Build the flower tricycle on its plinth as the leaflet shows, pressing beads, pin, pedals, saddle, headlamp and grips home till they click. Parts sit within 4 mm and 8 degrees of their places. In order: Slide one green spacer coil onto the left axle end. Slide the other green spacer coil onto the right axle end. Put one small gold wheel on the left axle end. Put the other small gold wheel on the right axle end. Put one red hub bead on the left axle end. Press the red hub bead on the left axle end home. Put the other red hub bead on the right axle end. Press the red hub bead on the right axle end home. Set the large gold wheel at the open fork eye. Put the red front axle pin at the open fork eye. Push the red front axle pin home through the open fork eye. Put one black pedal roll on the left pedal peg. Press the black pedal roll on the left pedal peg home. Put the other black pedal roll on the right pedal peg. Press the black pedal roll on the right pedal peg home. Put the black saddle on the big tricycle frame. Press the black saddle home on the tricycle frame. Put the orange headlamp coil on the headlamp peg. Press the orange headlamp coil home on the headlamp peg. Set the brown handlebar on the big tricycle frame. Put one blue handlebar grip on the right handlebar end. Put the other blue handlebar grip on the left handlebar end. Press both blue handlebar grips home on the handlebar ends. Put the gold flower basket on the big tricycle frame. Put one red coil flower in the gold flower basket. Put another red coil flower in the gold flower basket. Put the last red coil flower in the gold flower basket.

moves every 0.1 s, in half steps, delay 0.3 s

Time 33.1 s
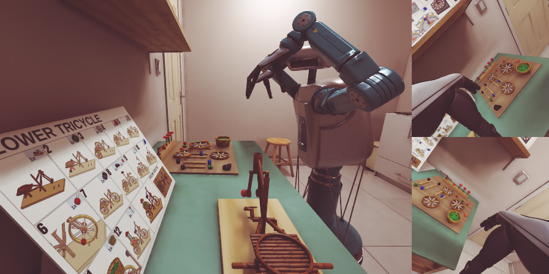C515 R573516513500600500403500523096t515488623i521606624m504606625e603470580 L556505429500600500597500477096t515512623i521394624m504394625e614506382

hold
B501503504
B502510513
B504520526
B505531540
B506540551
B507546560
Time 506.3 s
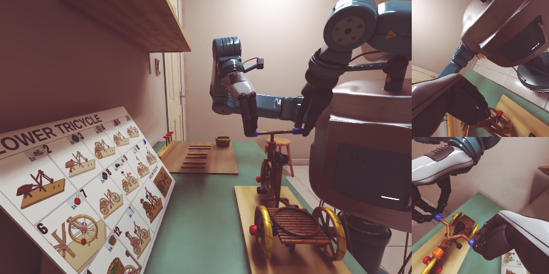C515 R527527362520598500495501400001t515541622i520554623m505560626e520517447 L559527360479598503472497404006t515468624i520454621m504439625e622497311

Ri499493497m500502501 Lt500507500i500484502m500493501
Rt500499500i498491497m501510505 Li500487501
Rm500510504 Lt500503500
Rt500497500i499498499m500506502 Lm500499500
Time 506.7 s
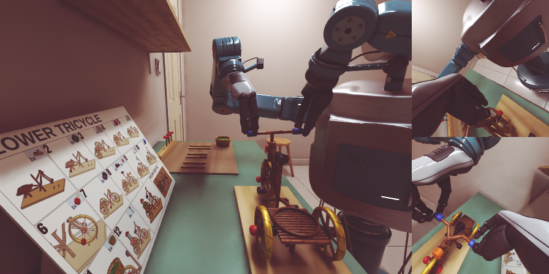C515 R527527362520598500495501400002t515540622i521565627m503549620e520517447 L559527360479598503472497404011t515469624i521446624m504438625e622497311

Rt500497500i500500499m501505501
Rt500490501i500506499m501510500 Lt500499500
Rt500487502i501509500m501508500
Rt500487502i502509501m500505500
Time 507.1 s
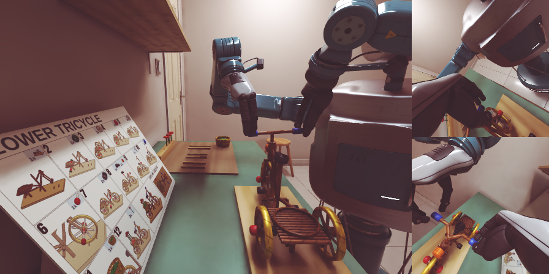C515 R527527362520598500495501400005t515539622i519559625m503559625e520517447 L559527360479598503472497404026t515474624i521433625m504433626e622497311

Rt500495501i502504501
hold
hold
Ri500499500
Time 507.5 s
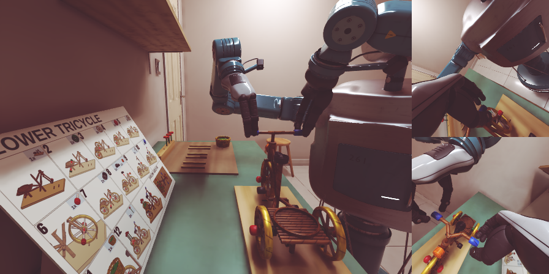C515 R527527362520598501496502400027t515526624i521568625m504567625e520517447 L559527360479598503472497404026t515474624i521433625m504433625e622497311

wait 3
R504500500 L497500501
R509502500e502492505 L493502501
R512502499497500501500e502492505 L489502499497502501500
R510500498 L487504499
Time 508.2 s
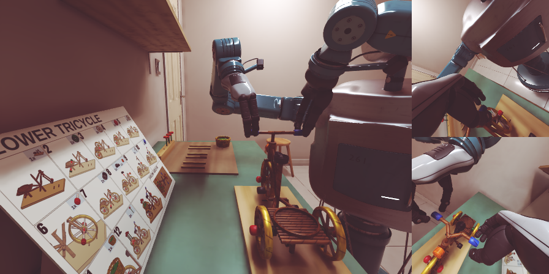C515 R527527362520598501495502400026t515526624i521567625m504568625e520517447 L559527360479598503472497404026t515473624i521433625m504433625e622497311

R505502498 L488502501497500501500
R503500499 L491502500497500501500
R502500501
hold
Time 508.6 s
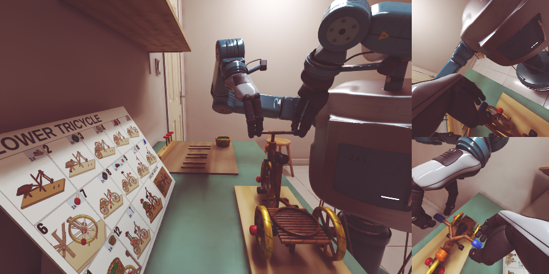C515 R529527361520598500496501400026t515526624i521567625m504568625e520516448 L557528360479598502471496404026t515473624i521433625m504433625e620497314

hold
Rt500502500i500498500m500497500 Lt500498500i500503500m500503500
Rt500504500i500496500m500495500 Lt500496500i500505500m500505500
Rt500504500m500495500 Lt500496500m500505500
Rt500504500i500496500m500495500 Lt500496500i500505500m500505500
Rt500504500i500496500m500496500 Lt500496500i500504500m500504500
